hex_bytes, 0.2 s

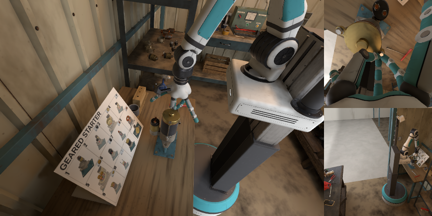R 106 483 506, 1 100 0, 52 -1 85, 2, tips 0 -4 141, 111 -36 130, 10 9 145, -4 8 145, -117 -38 125. Camera 1498, 6 70 72, 100 -8 0

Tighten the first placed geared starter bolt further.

80A8018017EA8049E0FC6800800800800800800800800800800800800800800800
